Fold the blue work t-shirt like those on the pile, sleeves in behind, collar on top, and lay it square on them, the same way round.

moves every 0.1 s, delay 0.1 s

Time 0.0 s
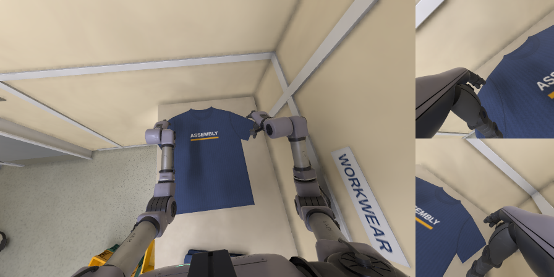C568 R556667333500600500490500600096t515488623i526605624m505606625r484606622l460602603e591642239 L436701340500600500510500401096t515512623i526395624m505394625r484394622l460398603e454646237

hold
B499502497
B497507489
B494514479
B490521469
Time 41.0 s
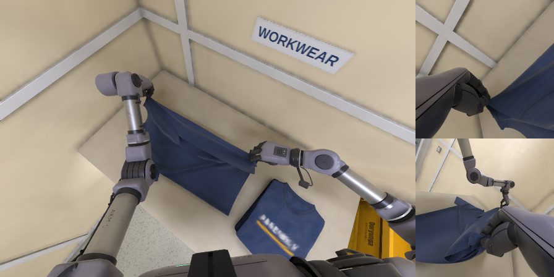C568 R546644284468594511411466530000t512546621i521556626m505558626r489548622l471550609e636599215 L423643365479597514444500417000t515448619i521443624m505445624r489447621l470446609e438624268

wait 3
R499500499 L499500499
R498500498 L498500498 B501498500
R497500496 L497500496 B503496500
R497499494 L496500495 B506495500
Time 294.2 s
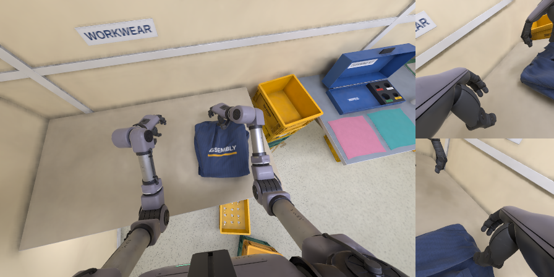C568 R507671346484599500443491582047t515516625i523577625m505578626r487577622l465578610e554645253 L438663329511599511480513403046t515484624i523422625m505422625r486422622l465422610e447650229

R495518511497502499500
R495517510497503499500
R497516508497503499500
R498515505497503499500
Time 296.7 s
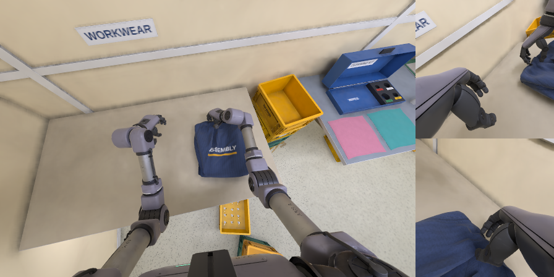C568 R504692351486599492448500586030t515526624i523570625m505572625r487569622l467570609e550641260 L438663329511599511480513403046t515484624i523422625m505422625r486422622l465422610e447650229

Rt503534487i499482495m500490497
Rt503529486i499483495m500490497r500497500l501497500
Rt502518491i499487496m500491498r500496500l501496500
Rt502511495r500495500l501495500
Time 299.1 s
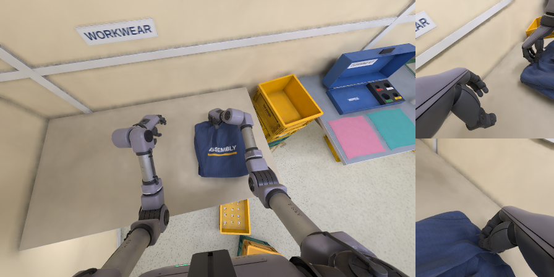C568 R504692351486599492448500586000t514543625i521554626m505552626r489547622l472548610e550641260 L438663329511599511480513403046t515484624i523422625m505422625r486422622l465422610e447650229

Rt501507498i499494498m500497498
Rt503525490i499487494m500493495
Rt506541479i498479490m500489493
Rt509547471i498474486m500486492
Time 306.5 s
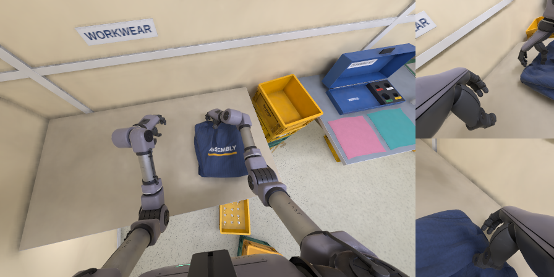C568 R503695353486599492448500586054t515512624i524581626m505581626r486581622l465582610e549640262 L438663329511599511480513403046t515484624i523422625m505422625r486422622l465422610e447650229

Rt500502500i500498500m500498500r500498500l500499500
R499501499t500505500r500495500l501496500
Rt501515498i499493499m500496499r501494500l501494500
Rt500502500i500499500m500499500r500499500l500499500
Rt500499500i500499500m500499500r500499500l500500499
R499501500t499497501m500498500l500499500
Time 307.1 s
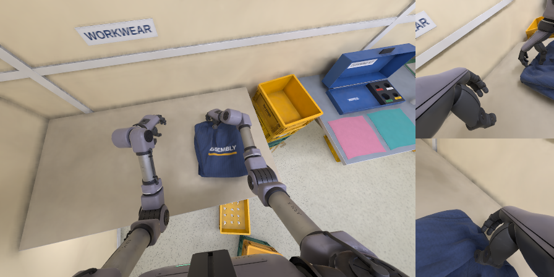C568 R503696353487599492448500586044t516519624i523577625m505578625r487577622l465578609e549640262 L438663329511599511480513403046t515484624i523422625m505422625r486422622l465422610e447650229

R499501499t499500501i500498500m500498500r500498500l500499500
Rt500499500i500499500m500499500r500497500l501497500
R499501499t501510498i500494499m500497499r500495500l501494500
Rt500501500i500499500m500499500r500499500l500499500
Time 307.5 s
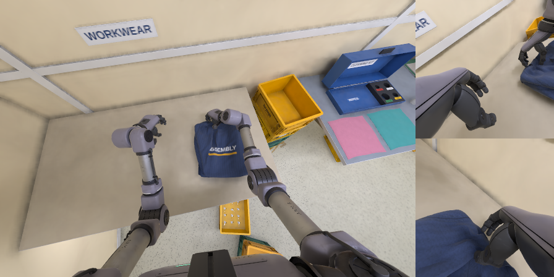C568 R503696353487599492448500586043t515519624i523576625m505577625r487574622l466576609e549640261 L438663329511599511480513403046t515484624i523422625m505422625r486422622l465422610e447650229

Rt500505500i500497500m500499500r500499500l500499500
Rt501515497i499492499m500496499r500497500l501497500
Rt500499500i500499500m500499500r500499500l500498500
Rt500497501r500499500
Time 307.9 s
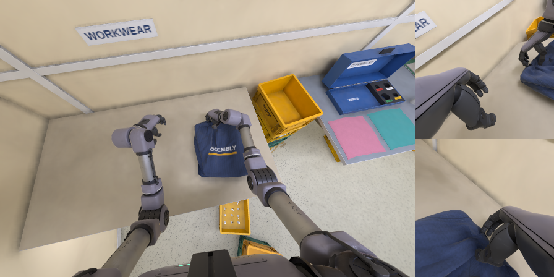C568 R502696352487599492448500586028t515528623i522569625m505573624r487571622l467572609e549640261 L438663329511599511480513403046t515484624i523422625m505422625r486422622l465422610e447650229

R499500500t500500501i500499500m500500501r500497500l501497500
Rt501509499i500494499m500497500r500496500l501496500
Rt500497500i500501500m500498500r500501500l500501500
Rt500497501i500501501r500501500l500501500
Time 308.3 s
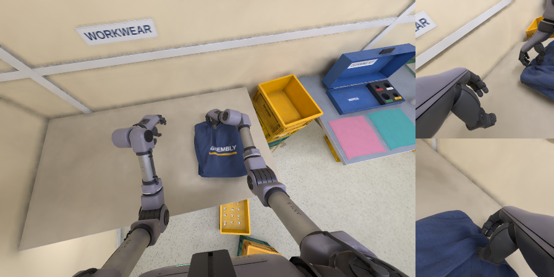C568 R502696352487599492448500586026t516529623i522567624m505572625r487568622l467569609e548640261 L438663329511599511480513403046t515484624i523422625m505422625r486422622l465422610e447650229

Rt499496501i500502501
Rt500508498i500495499m500498499r500496500l501496500
R500501499t500498500i500499500m500497500r500499500l500499500
Rt500499500i500499500m500499500r500498500l500499500
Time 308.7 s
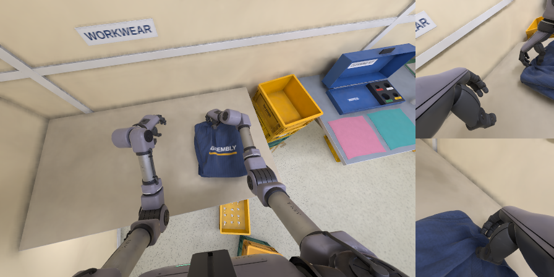C568 R502696352486599492448500586028t515527624i522569625m505571625r487569622l467570609e548640261 L438663329511599511480513403046t515484624i523422625m505422625r486422622l465422610e447650229

R499500500t500498501i500499501m500497501l500499500
Rt500506499i500496499m500499500r500496500l501496500
Rt502523493i499488496m500494498
Rt504536484i498480493m500490496r500496500l501496500
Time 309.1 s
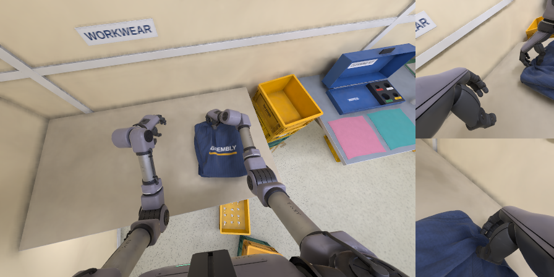C568 R502696352487599492448500586021t515530623i522565625m505568625r488566622l468566609e548640261 L438663329511599511480513403046t515484624i523422625m505422625r486422622l465422610e447650229

R499500500t505535482i498481493m500489497
Rt504525486i499484494m500492498r500497500l501497500
Ri498482493m500492498r500497500l501497500
Rt504524486i498480492m500491497r500496500l501496500
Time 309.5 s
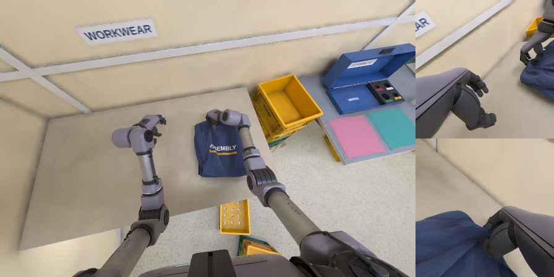C568 R502696352487599492448500586000t516547619i522560624m505562624r488562622l469562609e548640261 L438663329511599511480513403046t515484624i523422625m505422625r486422622l465422610e447650229

R499500500t504525485i498479492m500490497r500496500
Rt504526484i498478491m500489496l501497500
Rt504527484r500497500
Ri498477490m500488495l500498500
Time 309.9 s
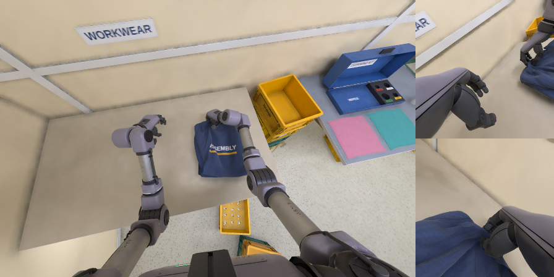C568 R502696352486599492448500586000t516547619i522560625m505562624r488557622l470558609e548640261 L438663329511599511480513403046t515484624i523422625m505422625r486422622l465422610e447650229

Rt505527483
Rt505528482i498476489r500498500l500499500
Rl500499500
hold
hold
Ri498475489
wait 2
Rm500487495l500499500
Rt505529482
hold
Ri498475489r500499499
R500499499l500499500
R500496498501499500500i498474488m500487494
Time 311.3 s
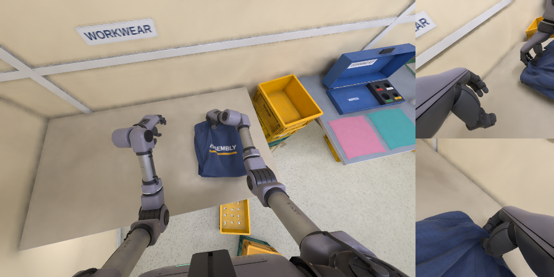C568 R502696352486599492448500586000t516547620i522560626m505561625r489554621l470555609e548640261 L438663329511599511480513403046t515484624i523422625m505422625r486422622l465422610e447650229

R500492498t505530481r500499500
R501490498502499500500
R501488497502499501500
R502489496501499501500
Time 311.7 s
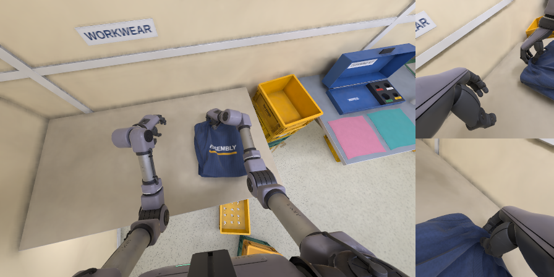C568 R502692351486599494447498585000t516547620i522560626m505561625r489554622l470555609e548641259 L438663329511599511480513403046t515484624i523422625m505422625r486422622l465422610e447650229

R502489496501499500500
R502488496502499500500
R502488495502499501500
R502488495502499501500
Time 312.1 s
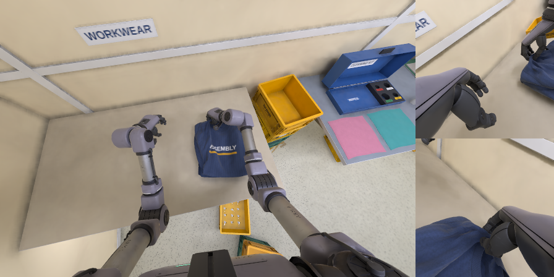C568 R503687349486599497446495584000t516547620i522560626m505561625r489554622l470555609e549643257 L438663329511599511480513403046t515484624i523422625m505422625r486422622l465422610e447650229

R502487496
R502487495501499500500
R503486494502499501500
R504486493502499501500
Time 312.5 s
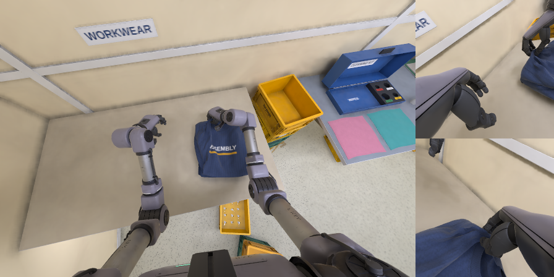C568 R504680347485599500445492583000t516547620i522560626m505561625r489554622l470555609e551645253 L438663329511599511480513403046t515484624i523422625m505422625r486422622l465422610e447650229

R504486493502499501500
R503485492
R504485492501499501500
R505485491502499501500
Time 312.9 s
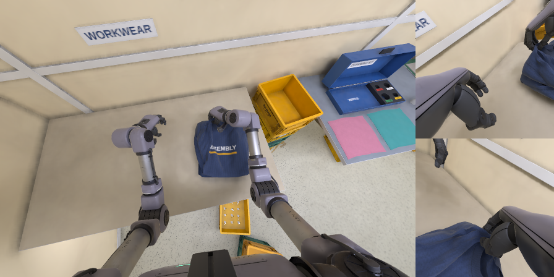C568 R505674344483599502444489582000t516547620i522560626m505561625r489554622l470555609e553646250 L438663329511599511480513403046t515484624i523422625m505422625r486422622l465422610e447650229

R505485491502499500500
R505484491502499500500
R505483490502499501500
R506484489501499501500
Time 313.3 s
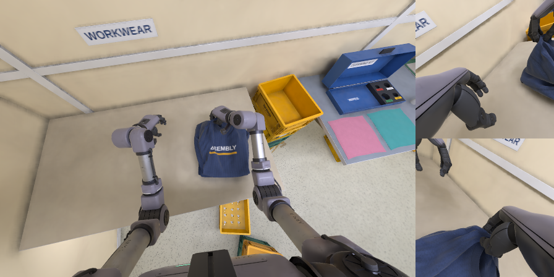C568 R508667339483598505443485581000t516548620i522560626m505561625r489554622l470555609e555648247 L438663329511599511480513403046t515484624i523422625m505422625r486422622l465422610e447650229

R506483489501499501500
R506483489502499501500
R506484489
R504490493501499500500
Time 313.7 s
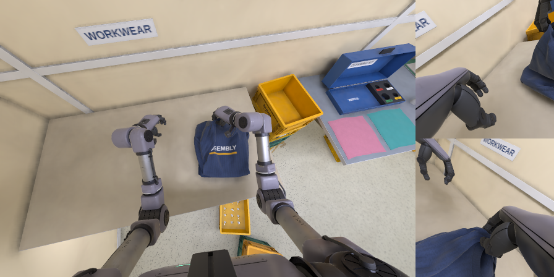C568 R510659335481598508442483580000t516548620i522560626m505561625r489554622l470555609e559649244 L438663329511599511480513403046t515484624i523422625m505422625r486422622l465422610e447650229

R501496498
hold
hold
hold
hold
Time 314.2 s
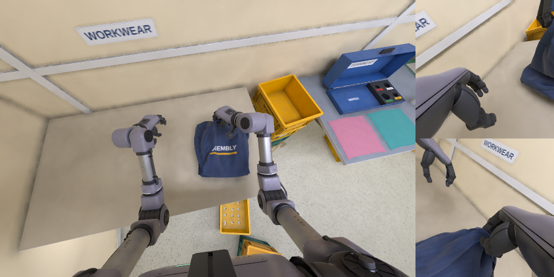C568 R510658334482598508442483579000t516548620i522560626m505561625r489554622l470555609e559649244 L438663329511599511480513403046t515484624i523422625m505422625r486422622l465422610e447650229

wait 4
R498505505499500500500
R496510509
R494512510
R494512509499499500500
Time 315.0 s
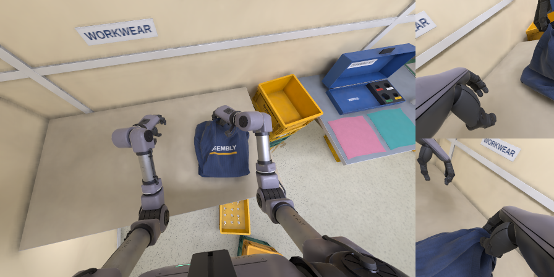C568 R509662337482598507442484580000t516548620i522560626m505561625r489554622l470555609e557648246 L438663329511599511480514403046t515484624i523422625m505422625r486422622l465422610e447650229

R494512509
R495512509
R495512508500500500500
R494512508499500500500
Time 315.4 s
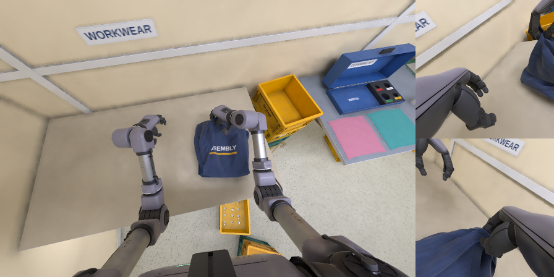C568 R506667341482598505441485579000t516548620i522560626m505561625r489554622l470555609e555647248 L438663329511599511480513403046t515484624i523422625m505422625r486422622l465422610e447650229

R494512508
R494512508499499500500
R495512508
R495512508
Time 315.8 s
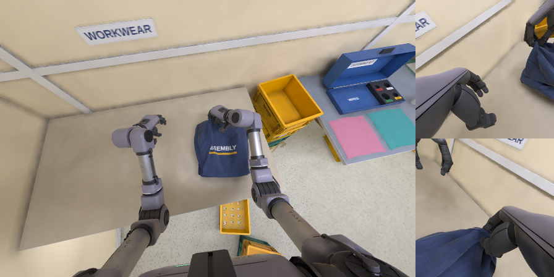C568 R504672344481598504440486579000t516548620i522560626m505561625r489554622l470555609e553646250 L438663329511599511480513403046t515484624i523422625m505422625r486422622l465422610e447650229

R494513507500500499500
R493513507
R493513507499499500500
R493514506
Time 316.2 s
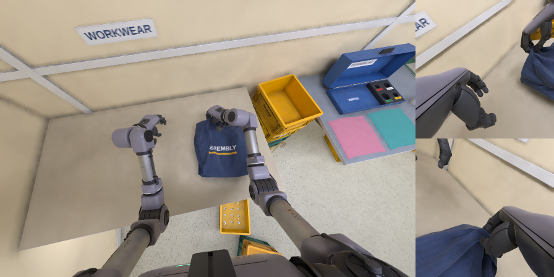C568 R502678347482598503440487579000t516548620i522560626m505561625r489554622l470555609e551645253 L438663329511599511480513403046t515484624i523422625m505422625r486422622l465422610e447650229

R493515507
R493515507500500500500
R493514506499500500500
R494512505
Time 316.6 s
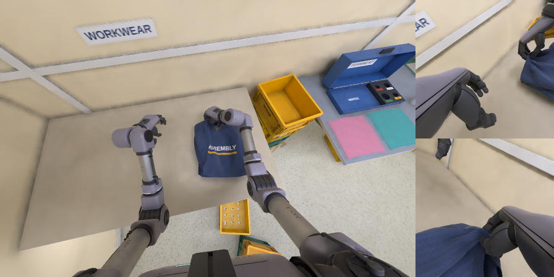C568 R498685350482598501439488578000t516548620i522560626m505561625r489554622l470555609e548643257 L438663329511599511480513403046t515484624i523422625m505422625r486422622l465422610e447650229

R494512505
R494511504499499499500
R495509504
R497507504
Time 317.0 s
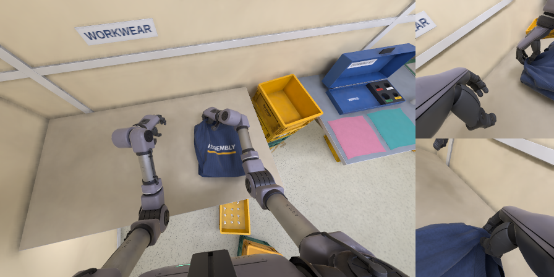C568 R496690352483599500438489578000t516548620i522560626m505561625r489554622l470555609e546641260 L438663329511599511480514403046t515484624i523422625m505422625r486422622l465422610e447650229

R498506503
R498504502
R498502502
R499502501t504527484i498475489m500488495
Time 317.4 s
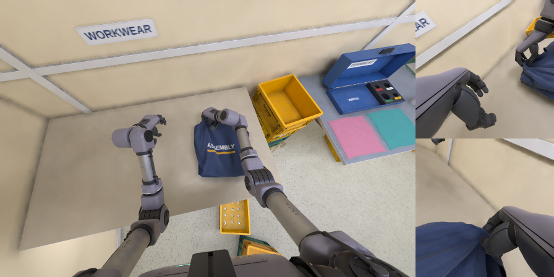C568 R495692353483599500438489578000t516548620i522560626m505561625r489554622l470555609e546640261 L438663329511599511480513403046t515484624i523422625m505422625r486422622l465422610e447650229

R499501502t503521489i498479492m500490496
R498500502t502517492i498482493m500491497
R497500502t501510496i499486495m500493498r500502500l500502500
R498500502t500498501i499493498m500496499r500504500l499504500
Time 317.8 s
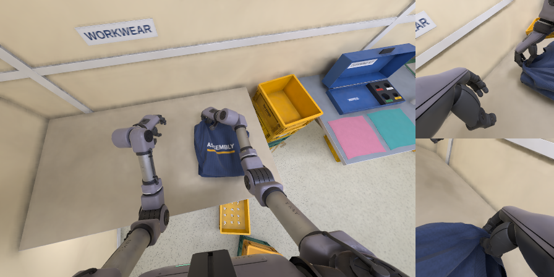C568 R494692354483599500438489578000t516547621i522560626m505561626r489554622l470555609e545639262 L438663329511599511480513403046t515484624i523422625m505422625r486422622l465422610e447650229

R498500502t499486503i500502499m500502499r499509500l498508500
R498499503t499488503i500500499m500499499r500504500l499504500
R497499503t499486503i500505500m500503500r500505500l499505500
R498499502t500495501i500502500r500502500l500502500
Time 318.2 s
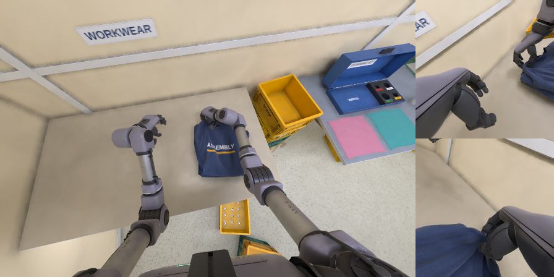C568 R493692355483599500438489578012t515533624i522560625m505560625r488561621l469562609e545638263 L438663329511599511480513403046t515484624i523422625m505422625r486422622l465422610e447650229

R498500502t500495500i500505500m500505500r500505500l499505500
R498500502t500500499i500501500m500501500r500501500l500501500
R498500502t500497500i500504501m500504501r500504500l499504500
R498499502t500498500i500502500m500502500r500502500l500502500
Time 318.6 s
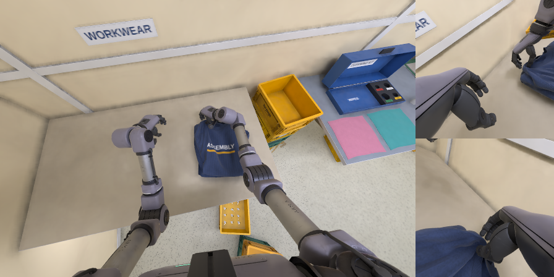C568 R492692356483599500438489578019t515530624i522564625m505564625r488564621l468565609e544637264 L438663329511599511480513403046t515484624i523422625m505422625r486422622l465422610e447650229

R499499502t500495500i500505500m500505500r500505500l499505500
R499499502t500499500i500501500m500501500r500501500l500501500
R500497502t500497500i500503500m500503500r500503500l499503500
R500494501
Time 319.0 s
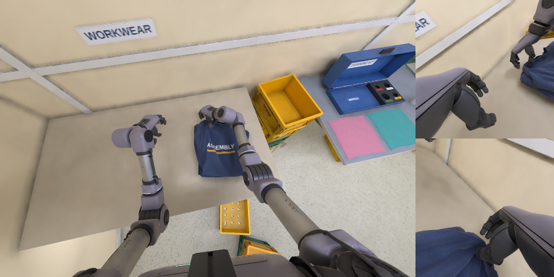C568 R492691357483599500438489578027t515526624i522568625m505568625r487568622l467569609e544636265 L438663329511599511480513403046t515484624i523422625m505422625r486422622l465422610e447650229

R500490501t500495500i500505500m500505500r500505500l499505500
R500488500t500499500i500501500m500501500r500501500l500501500
R500486500t500496500i500504500m500504500r500503500l499503500
R501486499500501500500t500499500i500501500m500501500r500501500l500501500
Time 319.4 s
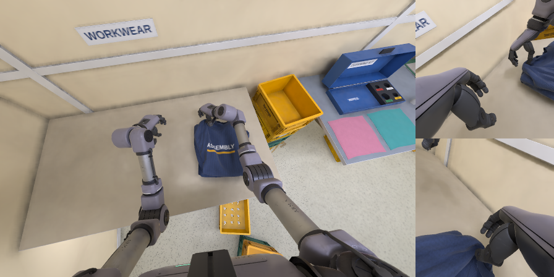C568 R492687357483599500438489578033t515523624i523571625m505571625r487571622l467572609e544637265 L438663329511599511480513403046t515484624i523422625m505422625r486422622l465422610e447650229

R502485497t500495500i500505500m500505500r500505500l499504500
R502484495501501501500t500498500i500501500m500501500r500502500l500501500
R503483494t500496500i500504500m500504500r500504500l499504500
R504482492500501500500t500499500i500501500m500501500r500501500l500501500
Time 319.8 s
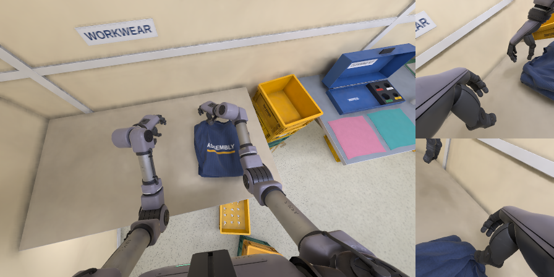C568 R493680356482598501440488579040t515519624i523574625m505575625r487575622l466575609e544638263 L438663329511599511480513403046t515484624i523422625m505422625r486422622l465422610e447650229

R505481491500502500500t501496500i500504500m500504500r500504500l499504500
R506480490501502500500t501499500i500501500m500501500r500501500l500501500
R506478489t500496500i500504500m500504500r500504500l499504500
R506477488500501500500t500499500i500501500m500501500r500501500l500501500
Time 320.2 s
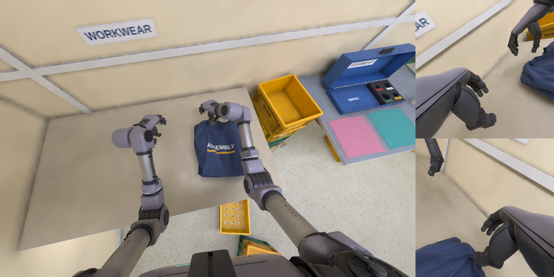C568 R495671352482598503442487580046t515516624i523577625m505578625r486578622l465578609e545641258 L438663329511599511480513403046t515484624i523422625m505422625r486422622l465422610e447650229

R507476486500501500500t500495500i500504500m500504500r500504500l499504500
R507478486500501500500i500504500m500504500r500504500l499504500
R505485492
Rl500501500
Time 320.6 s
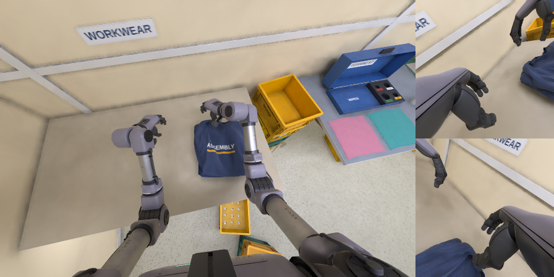C568 R498661346482598504443486581055t515512624i524582625m505582625r486582622l464583610e546644255 L438663329511599511480513403046t515484624i523422625m505422625r486422622l465422610e447650229

R500500500t500499500
hold
hold
B499497502
B498493505
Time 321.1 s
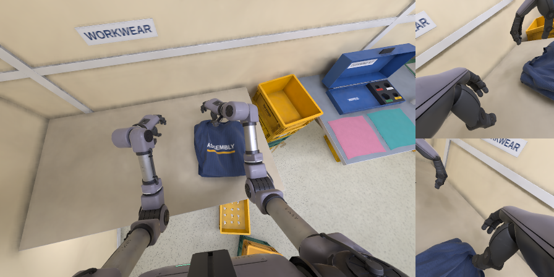C568 R498661346482598504443487581057t515511624i524583625m505583625r486583622l464583610e547644254 L438663329511599511480513403046t515484624i523422625m505422625r486422622l465422610e447650229

B497488509
B496483513
B495477517
B494473520
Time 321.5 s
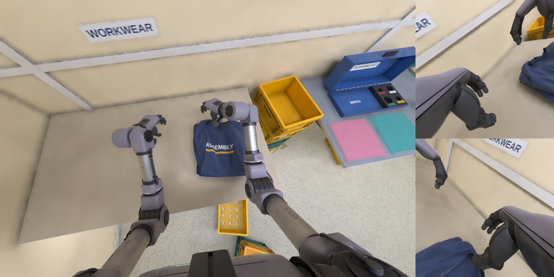C568 R498661346482598504443487581057t515511624i524583625m505583625r486583622l464583610e546644254 L438663329511599511480514403046t515484624i523422625m505422625r486422622l465422610e446650230

B493468524
B492463528
B491459530
B490455533
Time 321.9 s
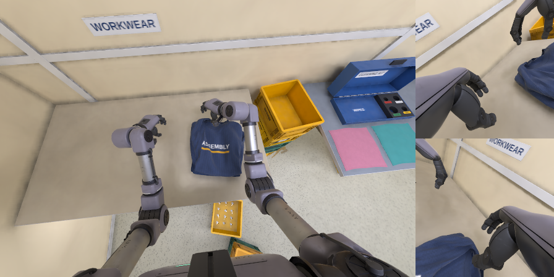C568 R498661346482598504443487581057t515511624i524583625m505583625r486583622l464583610e545644254 L437663329511599511480514403046t515484624i523422625m505422625r486422622l465422610e445650230

B489452536
B489448539
B488445541
B488442543
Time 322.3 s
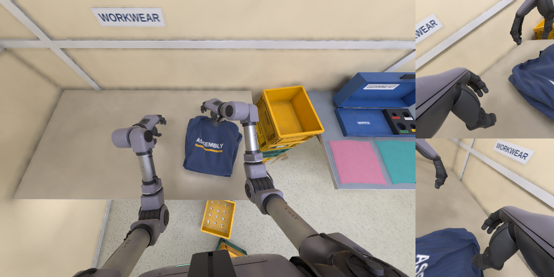C568 R498661346482598504443487581057t515511624i524583625m505583625r486583622l464583610e544644254 L438663329511599511480514403046t515484624i523422625m505422625r486422622l465422610e444650230

B487438547
B487435548
B487434549
B486432551
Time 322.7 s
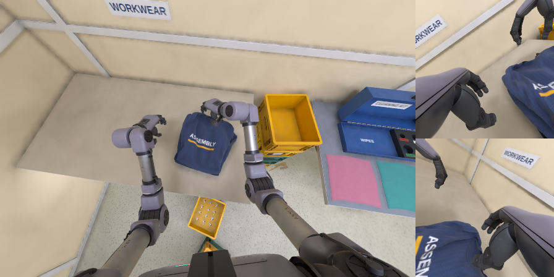C568 R498661346482598504443487581057t515511624i524583625m505583625r486583622l464583610e544644254 L438663329511599511480514403046t515484624i523422625m505422625r486422622l465422610e443650231

B486430552
B486428553
B486428553
B486429553
